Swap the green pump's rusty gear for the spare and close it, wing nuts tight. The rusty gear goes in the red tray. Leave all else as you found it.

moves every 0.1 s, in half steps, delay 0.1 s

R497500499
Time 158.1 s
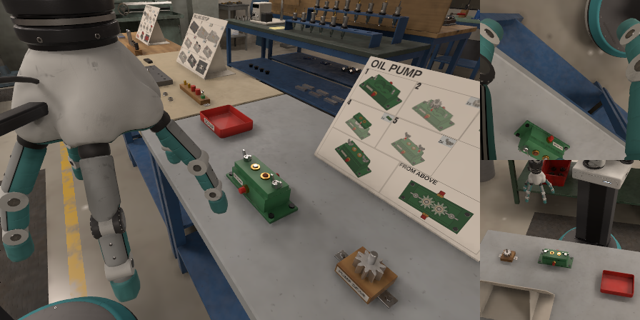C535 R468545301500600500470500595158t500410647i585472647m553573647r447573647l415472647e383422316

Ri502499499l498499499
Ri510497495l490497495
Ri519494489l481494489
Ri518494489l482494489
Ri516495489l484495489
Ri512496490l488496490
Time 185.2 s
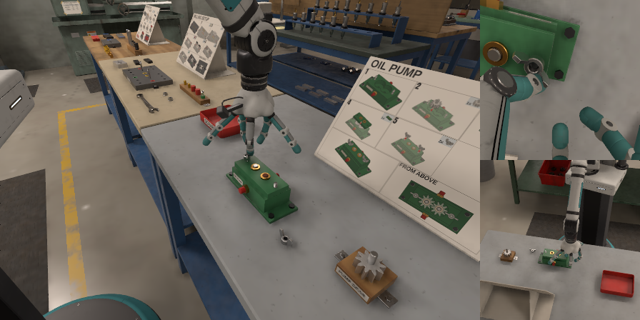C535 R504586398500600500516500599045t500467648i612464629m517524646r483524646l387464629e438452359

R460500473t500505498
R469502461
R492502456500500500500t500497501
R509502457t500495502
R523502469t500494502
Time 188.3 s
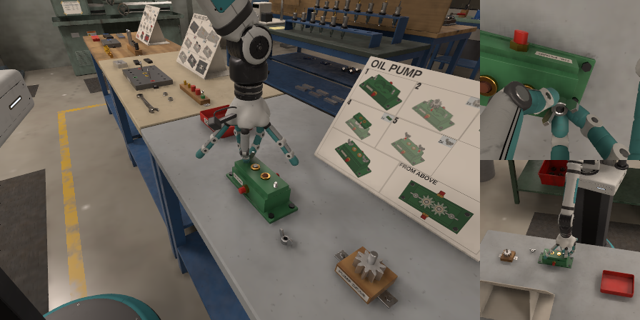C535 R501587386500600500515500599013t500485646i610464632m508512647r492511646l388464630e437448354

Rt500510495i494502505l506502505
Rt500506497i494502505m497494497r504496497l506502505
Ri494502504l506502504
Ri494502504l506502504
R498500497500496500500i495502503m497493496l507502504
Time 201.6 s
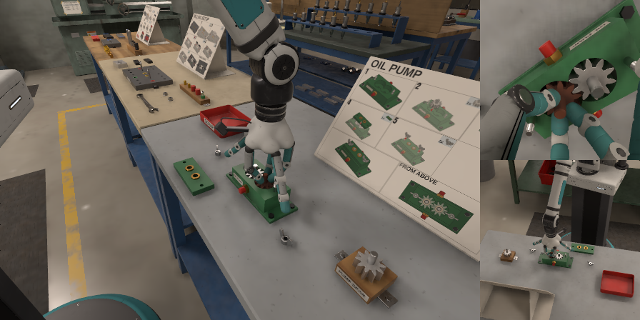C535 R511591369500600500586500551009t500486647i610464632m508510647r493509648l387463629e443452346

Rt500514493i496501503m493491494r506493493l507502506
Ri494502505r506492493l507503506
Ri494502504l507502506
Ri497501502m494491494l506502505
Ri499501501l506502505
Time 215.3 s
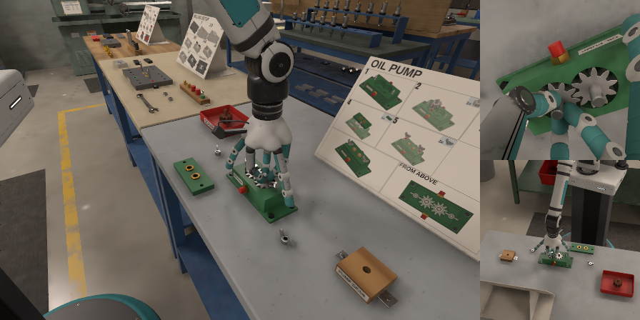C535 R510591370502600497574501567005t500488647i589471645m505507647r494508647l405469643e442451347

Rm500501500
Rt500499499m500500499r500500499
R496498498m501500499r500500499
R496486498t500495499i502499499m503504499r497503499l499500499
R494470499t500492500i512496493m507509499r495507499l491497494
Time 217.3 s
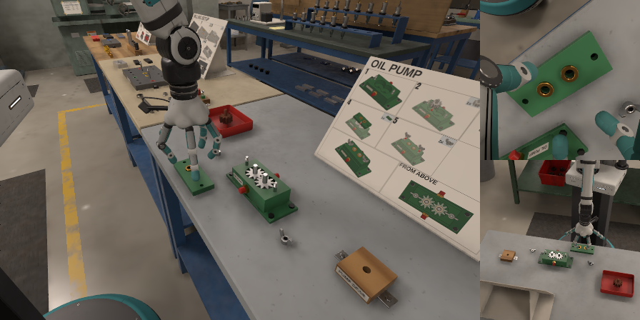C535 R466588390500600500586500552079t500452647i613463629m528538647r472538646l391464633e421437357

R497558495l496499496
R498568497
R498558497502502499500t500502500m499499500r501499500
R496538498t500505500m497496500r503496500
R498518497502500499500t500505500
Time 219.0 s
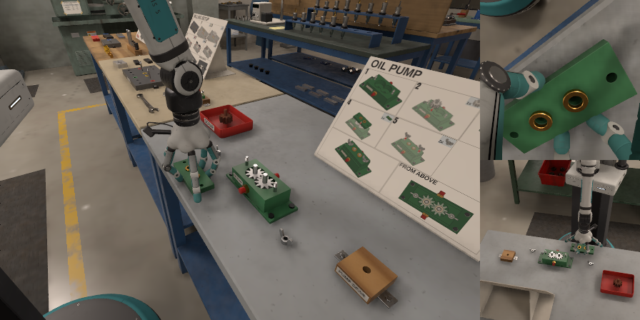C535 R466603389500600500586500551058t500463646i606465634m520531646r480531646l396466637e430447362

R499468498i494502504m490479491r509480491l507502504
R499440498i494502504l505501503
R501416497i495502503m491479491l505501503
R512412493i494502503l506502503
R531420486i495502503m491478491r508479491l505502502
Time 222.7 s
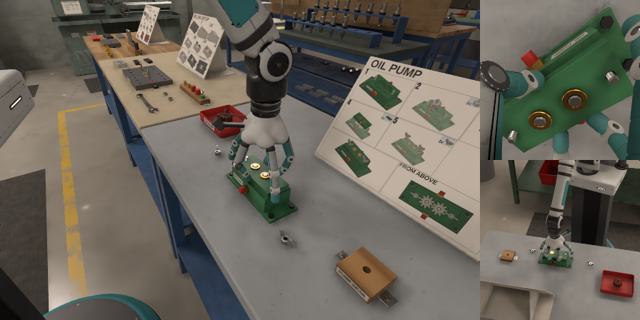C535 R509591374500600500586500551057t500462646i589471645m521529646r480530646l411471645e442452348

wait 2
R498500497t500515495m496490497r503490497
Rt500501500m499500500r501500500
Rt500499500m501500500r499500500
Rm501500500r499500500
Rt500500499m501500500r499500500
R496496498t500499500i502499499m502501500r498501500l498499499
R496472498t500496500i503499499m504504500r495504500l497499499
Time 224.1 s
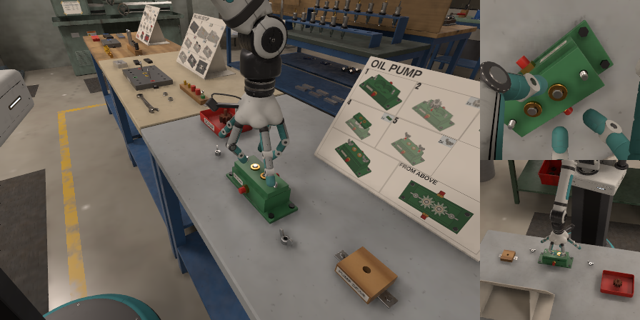C535 R504581381500600501588500547041t500472642i607465634m517523643r483523643l392465634e436445350

R426500605500520500500t500491506i507498494m504506505r495506505
R428504601500520500500t500504502m498498502r502497502
R431522594500520500500t500510501m495493501r505493501
R440542582501518502500t500510500m497495500r503496500
R462554552503512501500t500505500m497495500r503496500
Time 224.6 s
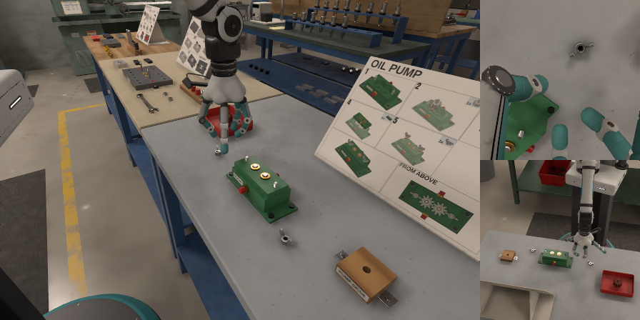C535 R486582408500600499595500530044t500469647i613463629m517524647r482524647l389463630e427445363

R481550523t500503499m498496499r502497499l499500499
R493532504t500511495i497501502m492490495r508490495l501501501
Rt500501500i499500500m499499500r501499500l499500499
R498500497500500500500t500502499m498498499r501498499
Rt500495503i502499498m503504502r498503502l496499496
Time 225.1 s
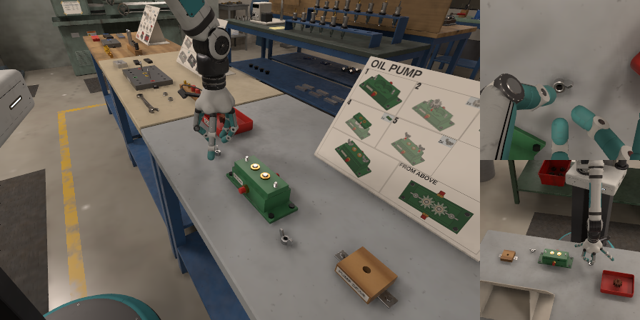C535 R480592416500600500597500525023t500481644i611464631m511515645r488516644l390464632e429451369

hold
R499504498500502500500t500496501i501500500m503504501r498504501
R499520498500508500500t500496501m503504501r497504501
R497540499502512499500t500497500
R497546499502510499500
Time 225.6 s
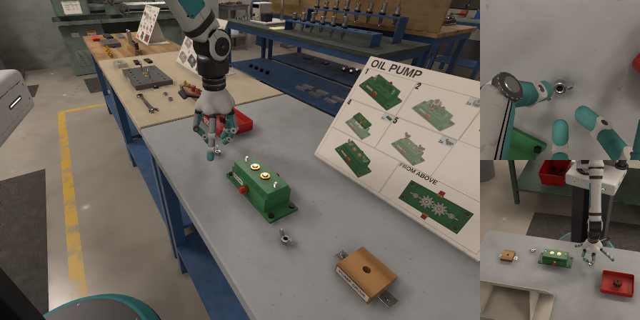C535 R480593416500600500598500522034t500475647i614463629m515520647r486520646l390464631e429452370

R499542498t500503500m499498500r501498500l498499498
R499528498t500505500m497495500r503496500
R498516497t500505500
Rt500505500m496495500r503496500
Rt500505500m496495500r503496500
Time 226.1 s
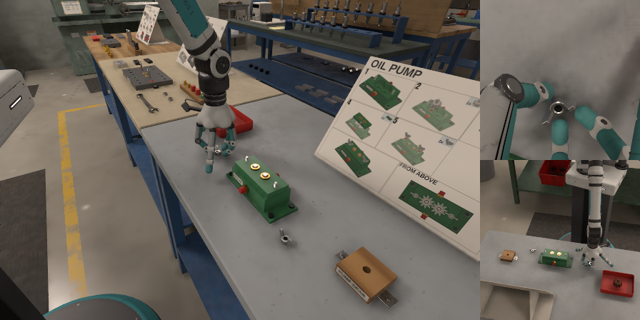C535 R480603416500600500598500518030t500478647i613464629m514518647r486519647l389464631e432458373

Rt500505500m496495500r503496500
Rt500505500m496495500r503495500
Rt500505500m496495500r503495500
Rt500505500m496495500r503495500
Rt500502499m499499499r504495499
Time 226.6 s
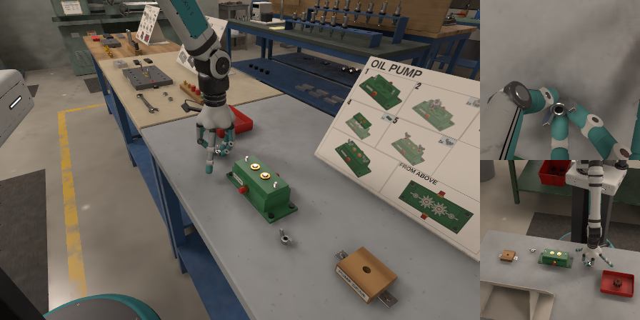C535 R480603416500600500598500518015t500484647i613464629m509512647r490513647l389464631e432458373

Rt500504498m498497498r502498498
Rt500508495i498500502m496494495r504495495l501500500
Rt500512493i495502505m493491494r505493494l503501503
Rt500512493i493502506m493491494r506492494l506502505
Ri493502506l506502505
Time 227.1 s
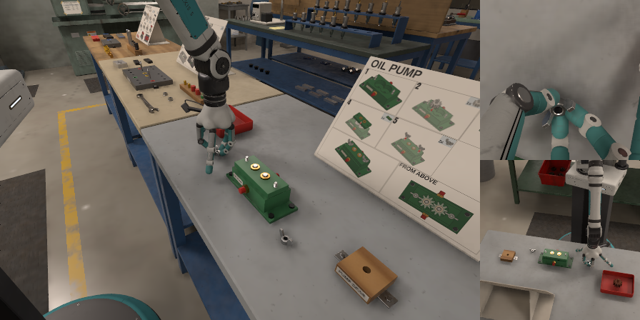C535 R480603416500600500598500518012t500486647i611464631m508510647r491512646l392465633e432458373

Ri494502505l506502504
Ri494502505l505502504
Rl504501503
R498498497i496501503r505491495l505502503
R498484497l502501501
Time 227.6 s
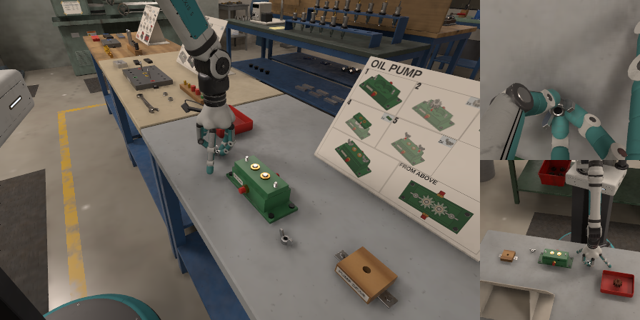C535 R480603416500600500598500518011t500486646i602467638m507510647r492512646l399467639e432458373

R499464498
R498440497l503501501
R500424493
R512420478m495492495l505502503
R526430458l506502503
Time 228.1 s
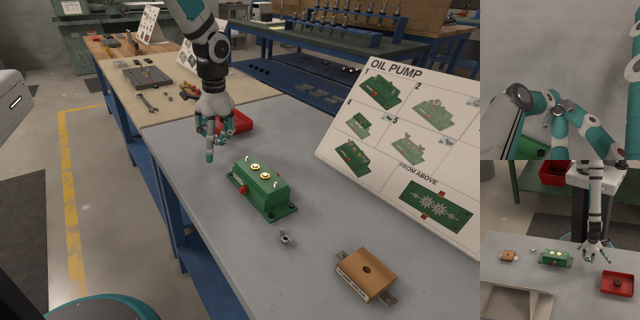C535 R480591415500600501598500518011t500486646i600467640m507510646r491512646l404469642e428450369

R546454429
R559476409
R565494399
R561502404
R545514428
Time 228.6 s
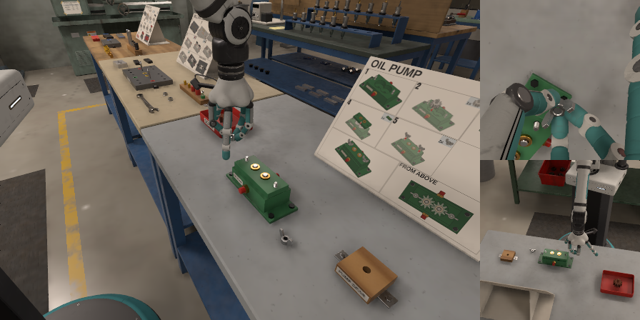C535 R493581397500600501598500518011t500486646i600467640m507510646r491512646l410471645e431444357

R528520454
R512514478
R502504492
hold
hold
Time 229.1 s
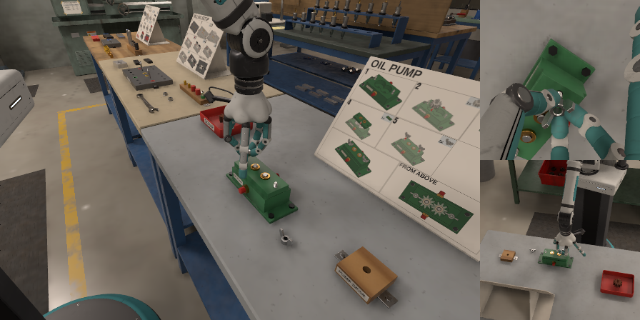C535 R501584386500600501598500518011t500486646i600467640m507510646r491512646l410471645e435446353

hold
R499504498
R498506501503500501500
R498508501
R499508498
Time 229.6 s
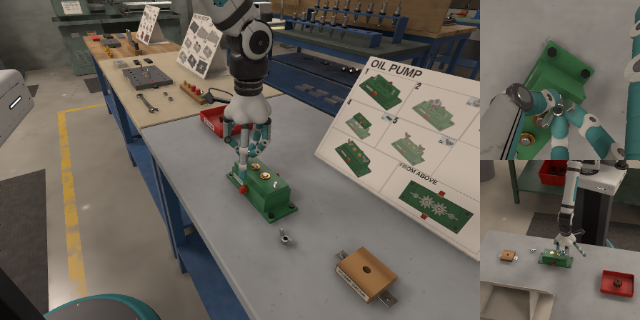C535 R501585387500600501598500518011t500486646i600467640m507510646r491512646l410471645e436447353

R498508497
R498506497
R498506497
R498506497
R499504498
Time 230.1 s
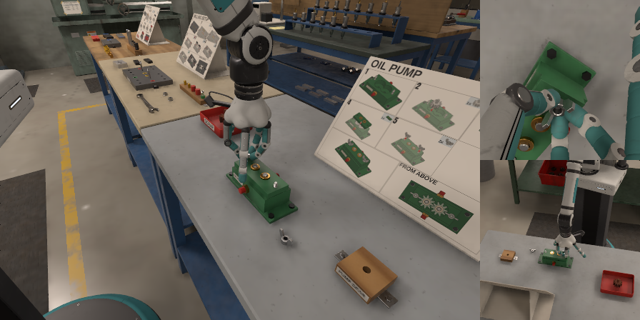C535 R501587387500600501598500518011t500486646i600467640m507510647r491512646l410471645e437448353

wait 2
Rt500506497m497496498r502496498
R498500497t500501500m500500501r501500500
Rt500499500m500501500r500501500
Rm500501500r500501500
Rt500499499m501501499r499501499
R499500498
R503498501t500495499i501500499m503504499r497504499l499500499
R507498503t500490500i506498495m506508500r495507501l488496493
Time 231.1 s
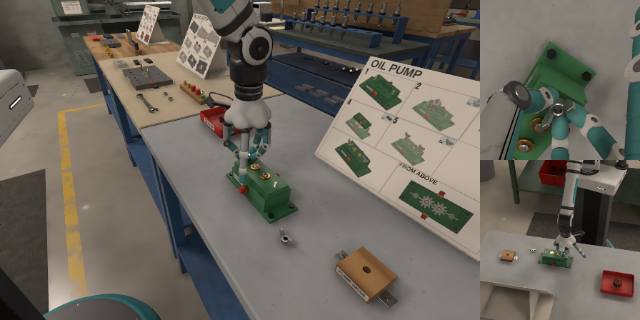C535 R501587387500600501598500518015t500484646i600467640m509512647r491513646l410471645e437448353

R509496504497500499500t500486500i505498496m507510500r493509501l487496492
R510496505i512496490m507510500r494508501l487496492
R515496517t500495500l487495490
R520498525i508498493l489496492
R530500522t500501500
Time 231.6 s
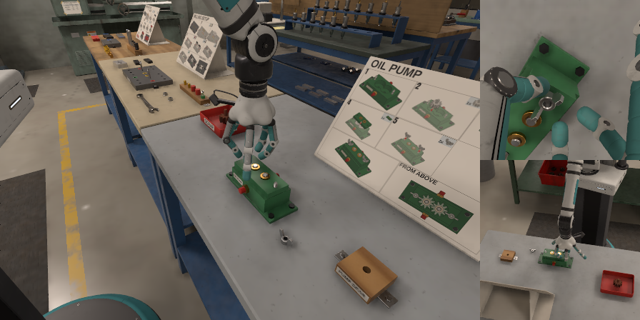C535 R504586389500600500598500518041t500470646i605466636m516522646r484523647l396466636e438450355

R537500507l496499497
R538498489t500503500
R529500470t500505499
R513500459
R493500455t500505499
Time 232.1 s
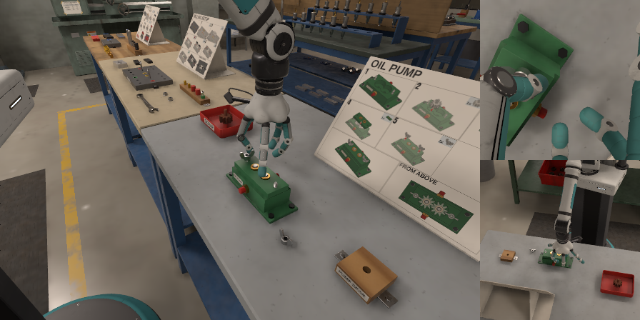C535 R513586390500600500598500518045t500468648i606466635m517524646r483524647l387463629e442454355

R475498459t500504499
R461500470
R455502492t500497501
R457502510t500495501
R470502528t500494502
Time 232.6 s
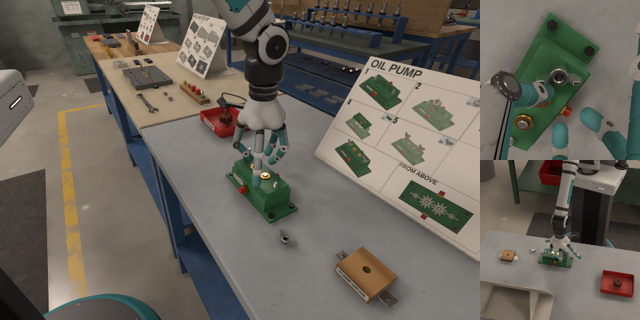C535 R507586383500600500598500518039t500477645i606466636m517524646r483524647l387463629e439450352

R488500538t500494502
R507500538t500495502
R523500533
R534500517
R538500500t500502499
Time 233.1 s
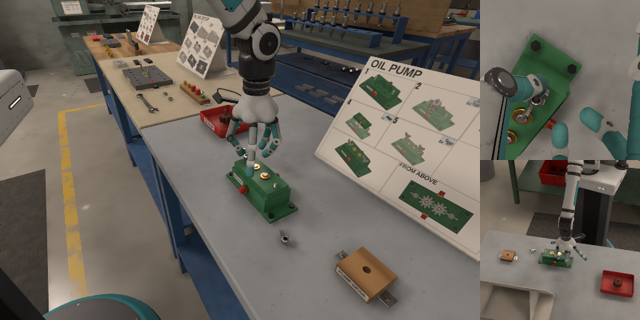C535 R506586391500600500598500518046t500467648i606466636m517524646r483524647l387463629e439452356

R532500480t500504498
R523500465t500506498
R504498457t500507497
R486498455
R470498462
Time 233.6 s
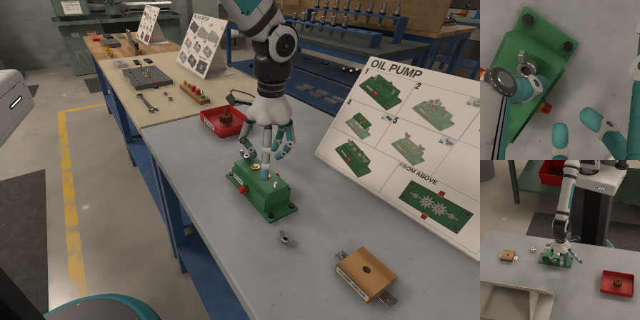C535 R513586388500600500598500517043t500470647i606466636m517524646r483524647l387463629e442454354

R458502477
R455502500t500497502
R462502519t500495503
R478502533t500494503
R495500538t500495502
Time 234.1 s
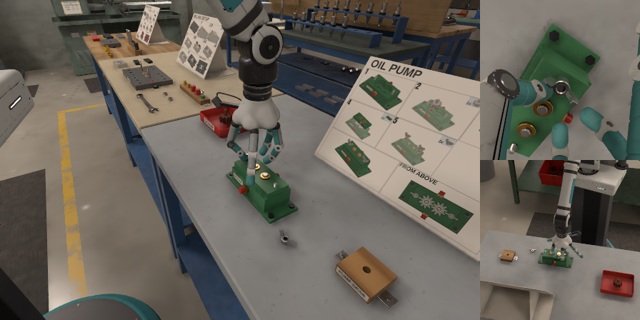C535 R505586384500600500598500518041t500474645i606466636m517524646r483524647l387463629e438449352

R513500537t500496501
R530500529
R537500510
R538498493t500503499
R528498473t500505499
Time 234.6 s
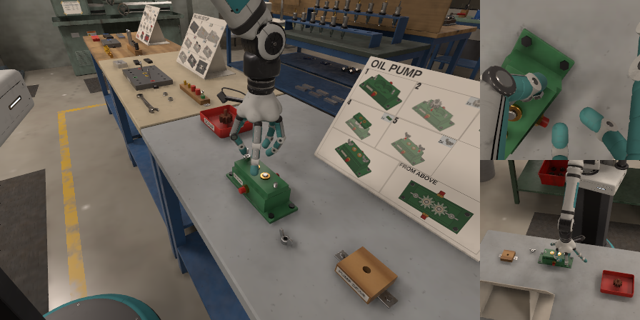C535 R509586392500600500598500518046t500465648i606466636m517524646r483524647l387463629e440453356

R515498460t500507498
R496500455t500507498
R480500456t500506498
R466500467
R456502485t500498501
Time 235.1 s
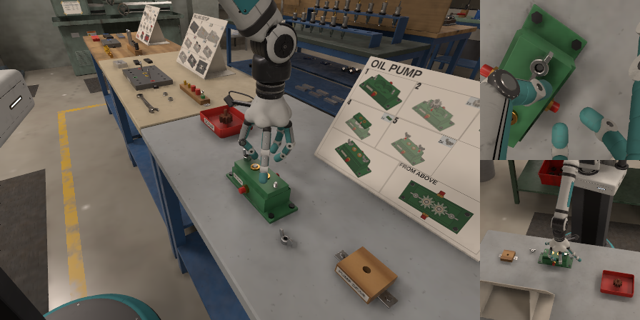C535 R512586385500600500598500518040t500475645i606466636m517524646r483524647l387463629e441452352

R458502507t500496502
R468502524t500494502
R484500536t500493502
R501500539t500494502
R521500534t500496502
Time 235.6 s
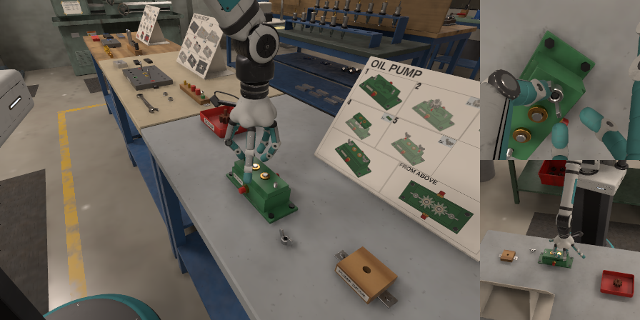C535 R504586387500600500598500518042t500472646i606466636m517524646r483524647l387463629e438449354

R534500521
R539500502t500501499
R535498485t500504498
R522498467t500505498
R509498457t500507498
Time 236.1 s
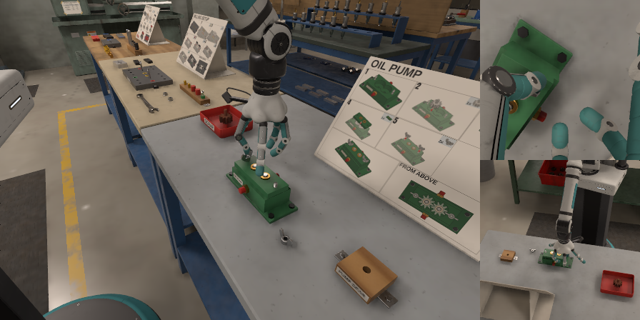C535 R512586391499600500598501518047t500465648i606466636m517524646r483524647l387463629e441454356

R489500455t500506498
R472500458t500505498
R459502476
R455502495t500498501
R460502515t500496502
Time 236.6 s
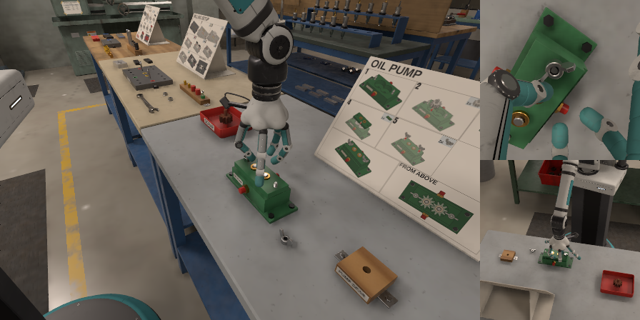C535 R509586383500600501598500518039t500476644i606466636m517524646r483524647l387463629e440450352

R473500528t500494503
R493500537t500493503
R507500538t500494502
R524500527t500497501
R532500513
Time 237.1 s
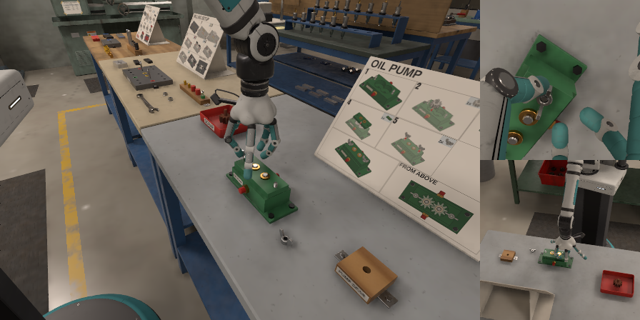C535 R505586390500600500598500518045t500468648i606466636m517524646r483524647l387463629e438450355

R532500499t500502499
R528500488t500505499
R520500478t500507498
R516498473t500510497
R513500475t500512496
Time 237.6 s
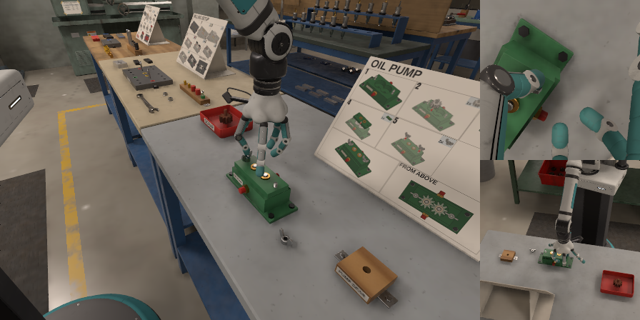C535 R511586391499600500598501517049t500462649i606466636m517524646r483524647l387463629e441454355

R510500478t500514496
Rt500516495
Rt500518494
Rt500519494
R506500482t500521493
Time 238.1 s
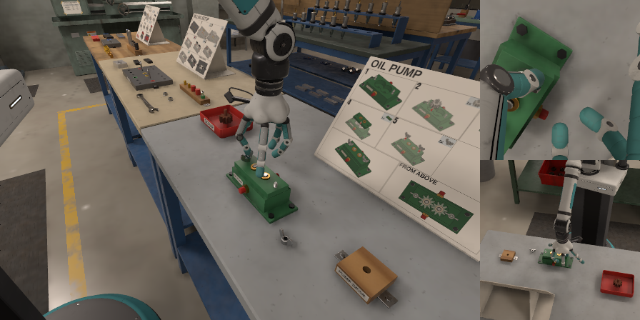C535 R512586391499600501599501515049t500462649i606466636m517524646r483524647l387463629e442454355

R502500492t500522492
R497498502t500523491
R491496508t500522491
R486486508t500521491
R492468495499494498500
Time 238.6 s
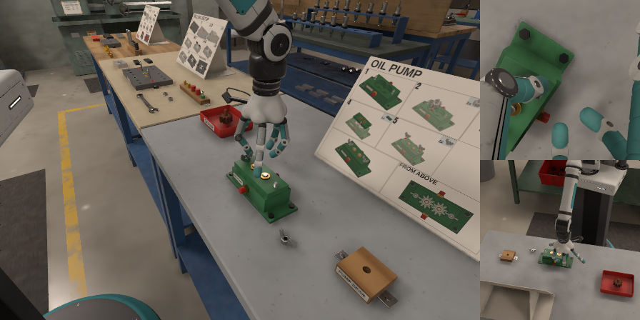C535 R510586391499600501599501516042t500472646i606466636m517524646r483524647l387463629e441454355

R500458469499492498500t500501501i507497494m499499501r501498500
R507470428499486498500t500493506m498497501r503496500
R514486393500480500500t500491506r503496500
R518496374500476500500t500493504i504499496m498498500r501499500
R521500367500476500500t500500501i502500498m498497498r502497498l501500500
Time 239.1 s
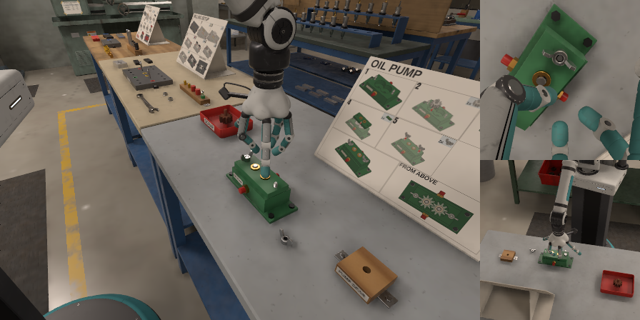C535 R511579379500600500597500526033t500480645i610464631m516522647r485521647l387464629e438447349

R520500368500476500500t500498501i503499497m498498500r501499500l500500499
R519506371500476500500i503499497l499500499
R519526378498478501500
R515548395497480499500i503499497
R508558434499488498500
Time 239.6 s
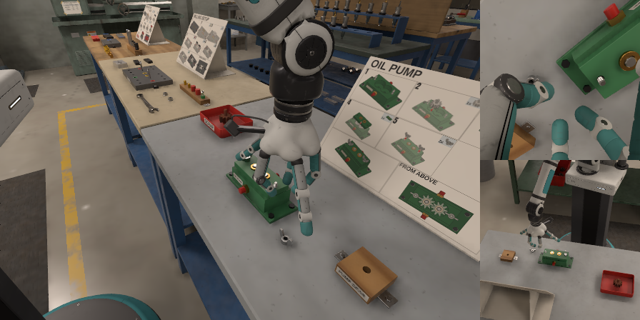C535 R517581345500600501588500547032t500477647i611464631m514520647r486520647l387463629e442447333

R503554470499494498500
R499532494
R497510499
hold
hold
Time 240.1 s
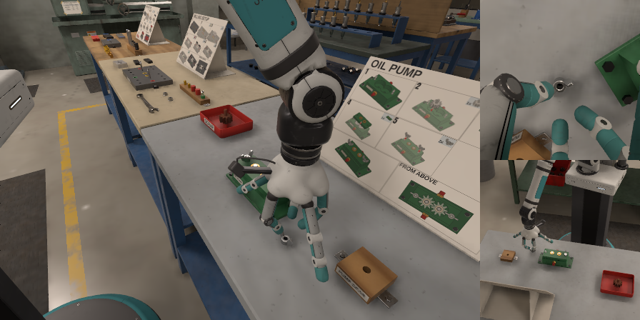C535 R519592336500600500585500552032t500476647i612464630m514520647r486519647l387464629e448453329

hold
hold
R497500502
hold
hold
hold
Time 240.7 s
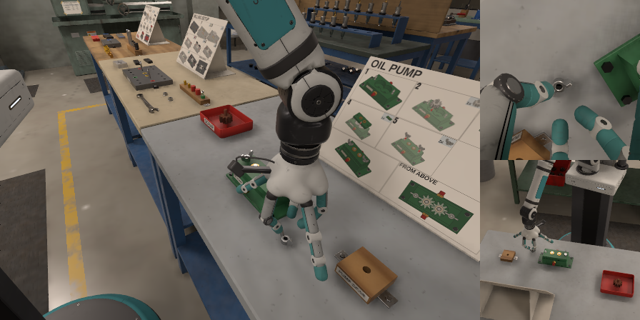C535 R519592337500600500585500552032t500476647i612464630m514520647r486519647l387464629e448453330

R496522498500506500500
R496544498500508500500
R496550498501506502500
R499542498t500502500i501500499m499498500r501498500
R499528498t500506500m497495500r503496500
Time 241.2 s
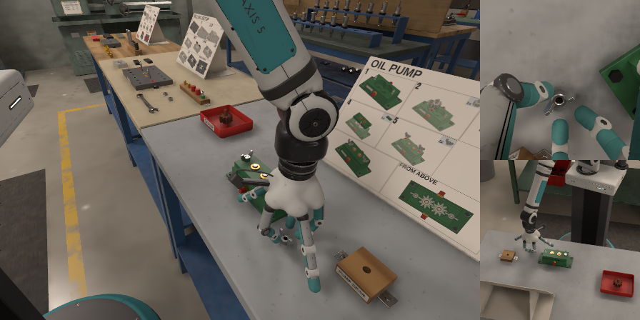C535 R519600336499600500587500549032t500476647i612464630m514520647r486519647l387464629e451457330

R497516499r503496500
Rt500506500m496495500r503495500
R497502499t500506500m496495500r503495500
Rt500506500m496495500r503495500
Rt500506500m496495500r504495500
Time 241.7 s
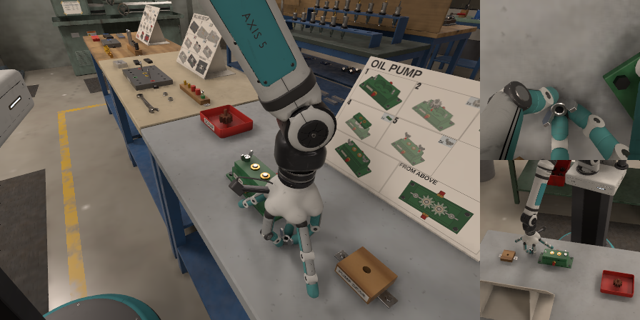C535 R519603336500600500587500549016t500485647i611464631m509513647r490514647l387464629e453460330

Rt500502499m499498499r501499499
Rt500506496i501499499m497495496r503496496l502500502
Rt500510493i498500501m495492494r505493494l506502505
Rt500512493i495502504m494491494r507491494
R497498499i493502506r506492495l506502505
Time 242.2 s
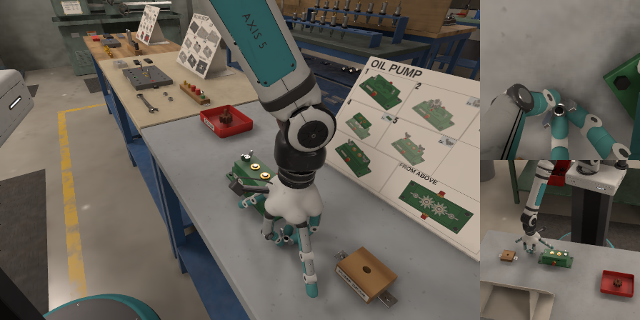C535 R519603336500600500587500549012t500487647i609464632m508511647r491512646l390464632e453460330

R497486499t500509495i494502505m495494496r505493496l506502505
R499468498t500507496i494502505m496495497r503494497l506502505
R497444499i494502504l506502505
R497426502500498500500l506502504
R496422517500490500500l506502504
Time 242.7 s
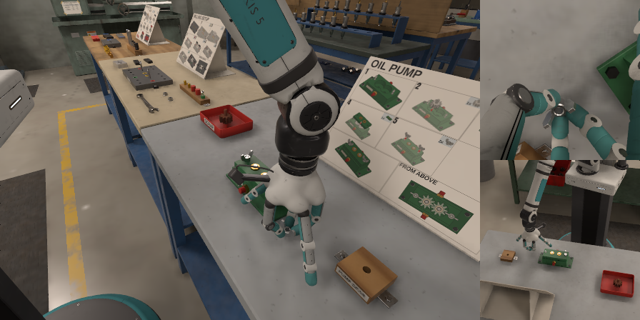C535 R519594337500600500587500549012t500487646i600467640m508511647r491512647l398467638e450456330

R494430532500478500500i496502502
R493450554500466500500i495502503l505501503
R491470569500456500500
R489490577500450500500i495502503
R490502575500450500500t500508495i496501502r504493496
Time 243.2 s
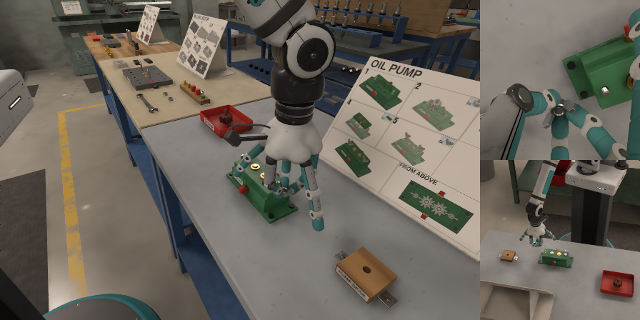C535 R517581350500600500570500571012t500487646i595469643m508511647r491512647l405469643e442447334

R492514559500462500500t500509495m495493496r504492496
R494520539500474500500t500510494m495493495r505491495
R495514519502486499500t500509496i498501501m495493496r504492496
Rt500507496m496495496r504493496
Ri498501501m497495497
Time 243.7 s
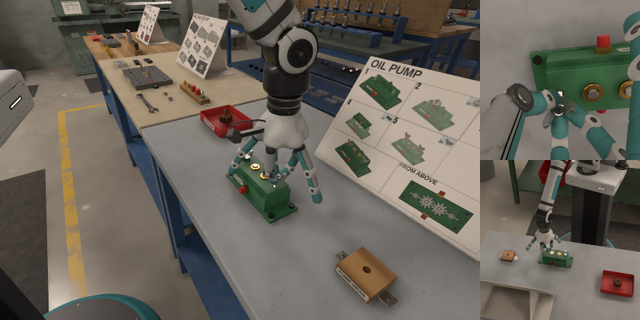C535 R516584362500600500549500587012t500487647i591471645m508511646r491512647l406469643e442449341

Rt500508496
hold
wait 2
R498500497
hold
hold
